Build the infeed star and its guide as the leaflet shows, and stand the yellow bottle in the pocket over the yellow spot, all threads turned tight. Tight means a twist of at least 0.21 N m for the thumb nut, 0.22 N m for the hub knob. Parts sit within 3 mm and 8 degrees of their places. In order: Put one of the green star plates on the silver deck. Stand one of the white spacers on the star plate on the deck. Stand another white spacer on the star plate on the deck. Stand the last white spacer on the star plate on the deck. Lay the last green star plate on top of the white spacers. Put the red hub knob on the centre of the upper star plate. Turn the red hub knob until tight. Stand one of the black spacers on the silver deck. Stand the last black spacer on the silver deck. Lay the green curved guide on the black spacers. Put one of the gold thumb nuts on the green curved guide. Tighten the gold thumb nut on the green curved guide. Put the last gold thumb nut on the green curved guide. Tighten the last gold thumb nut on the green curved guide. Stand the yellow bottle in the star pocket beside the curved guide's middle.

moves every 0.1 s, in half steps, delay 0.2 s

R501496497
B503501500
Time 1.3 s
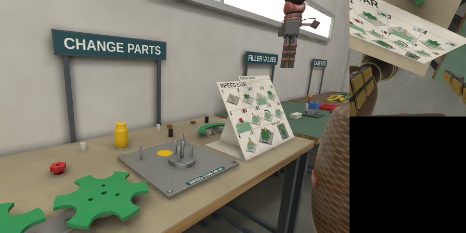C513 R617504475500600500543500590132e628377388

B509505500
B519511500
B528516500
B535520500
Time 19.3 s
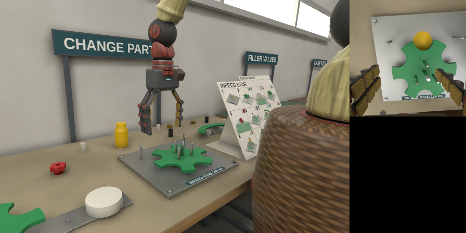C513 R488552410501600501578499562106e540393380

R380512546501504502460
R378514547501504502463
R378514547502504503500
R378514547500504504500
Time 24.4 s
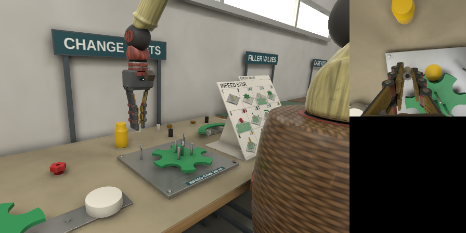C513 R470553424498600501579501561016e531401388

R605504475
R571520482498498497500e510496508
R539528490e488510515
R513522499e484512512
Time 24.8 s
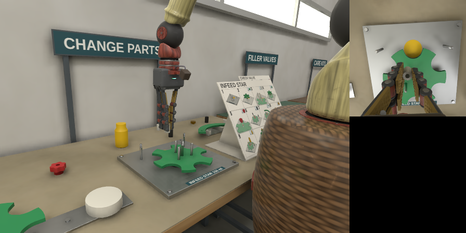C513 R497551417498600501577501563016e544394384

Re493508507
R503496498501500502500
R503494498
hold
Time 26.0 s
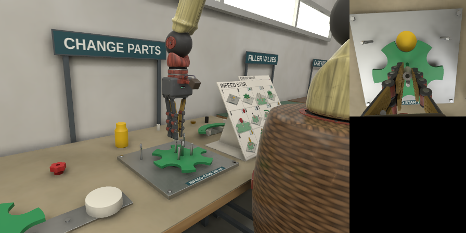C513 R502558416499600500577500564016e543396387

R500508500
R501506502
R503508501
R502510499
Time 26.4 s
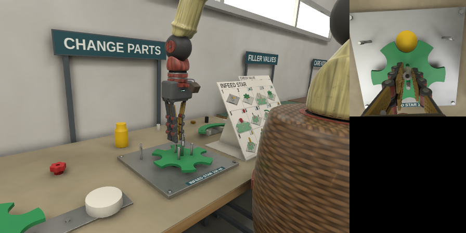C513 R502561416499600500577500564016e541398388

R502510499
R502508499
R503508501
R502508499
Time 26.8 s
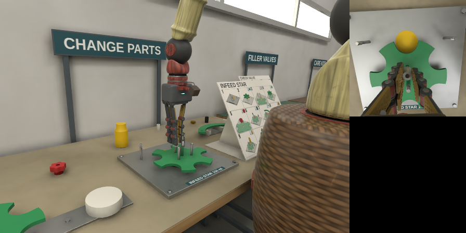C513 R502563416499600500577500564016e540399389

R502508499
R502508499
R503508501
R503508501
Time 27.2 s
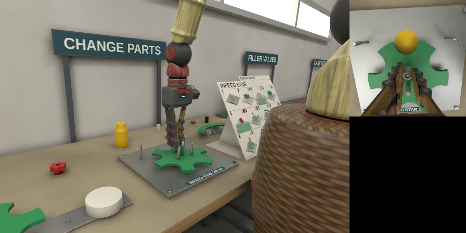C513 R502565416499600500577500564016e538401390

R502508499
R502506499
R502504499
R502502499
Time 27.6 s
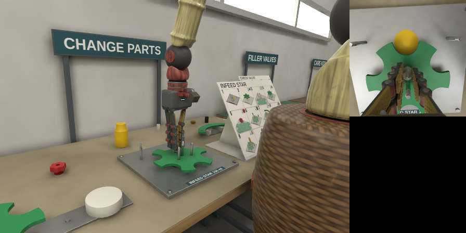C513 R502568416499600500577500564016e537402391

R502502499
hold
hold
R502498499
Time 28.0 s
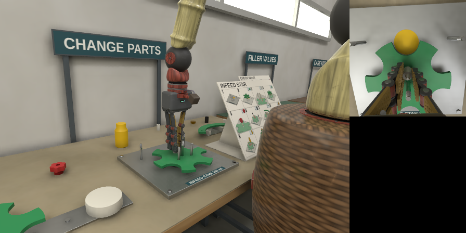C513 R502568416499600500577500564016e537403391

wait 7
R502496499500500500515
hold
hold
hold
hold
hold
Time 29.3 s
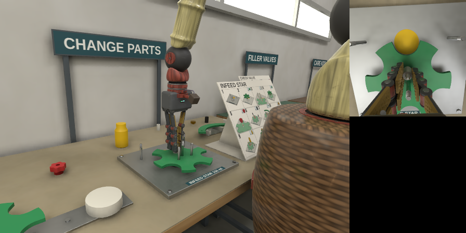C513 R502568416499600500577500564018e537403391

R503498501
hold
hold
R502492499
R502472499
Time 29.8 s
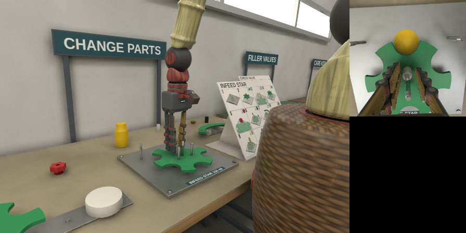C513 R502568416499600500577500564031e537403391

R499450506500502500514
R494434532500512500500
R488434561500522500500
R480456593500532500500
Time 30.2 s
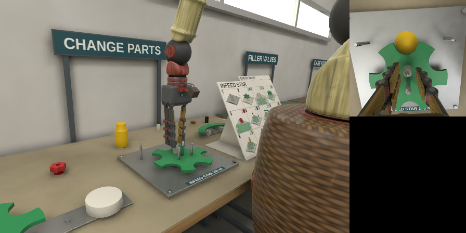C513 R502562417499600501578500563031e539400389

R477482611499538498500
R475500619499540498500
R475504619500542500500
R475506616503544501500
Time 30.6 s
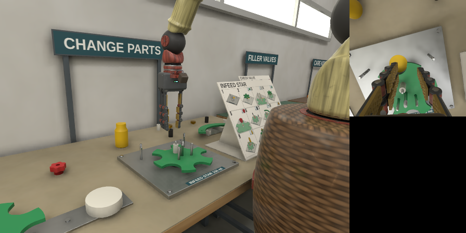C513 R497555436500600500590500543043e542398395

R476508613503544501500
R474510615502544499500
R473510616502544499500
R473510616503544501500
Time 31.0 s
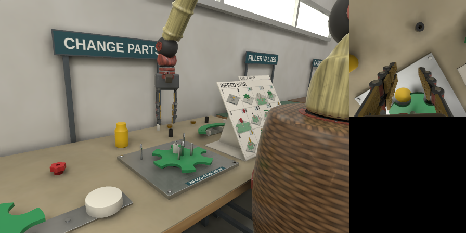C513 R492557460500600499599500513045e539407408

R474510615503544501500
R474510615503542501500
R475514612503540501500
R476518602503534501500
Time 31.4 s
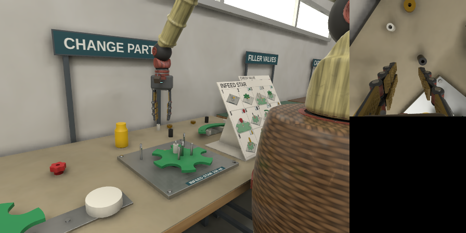C513 R486560485500600499598499482045e536419421

R478524586503528501500
R484528562503520501500
R490528534503514501500
R497518511
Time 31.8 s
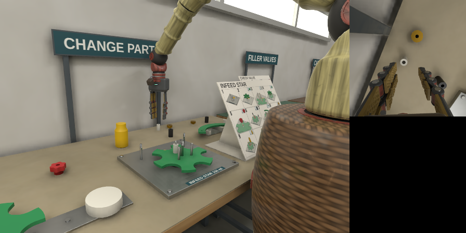C513 R482564505501600499592499460045e533435433

hold
hold
hold
hold
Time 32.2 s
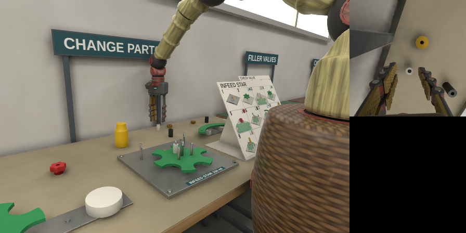C513 R481568509501600499590499456045e532442436

hold
R500496496
R499494494
hold
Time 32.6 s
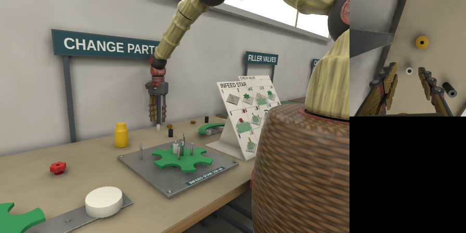C513 R481568509500600500590500456045e532442436

hold
hold
R503504493
R505514490
R505524490
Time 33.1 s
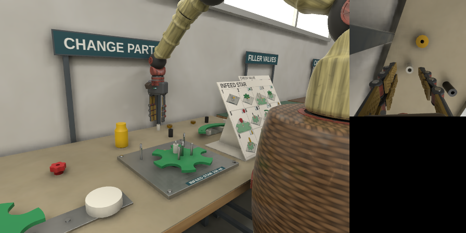C513 R480568508500600500590500456045e532441435

R503528493
R502528496
R501522497501500502478
R501514497
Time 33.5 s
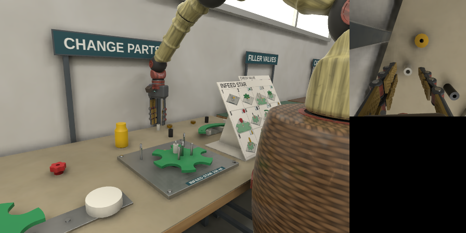C513 R481573507500600500590500456045e532444436

R501508497
R502502496
hold
R501494497500500500466
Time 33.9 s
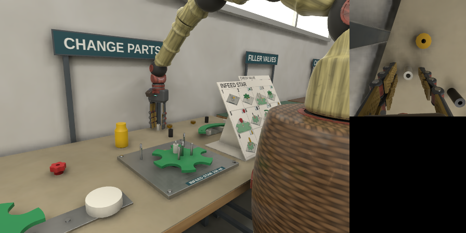C513 R481577507500600500590500456045e531446436

hold
hold
hold
hold
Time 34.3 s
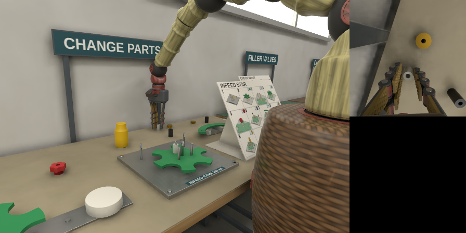C513 R481577507500600500590500456019e531446436

hold
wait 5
R503494498
hold
R502496496
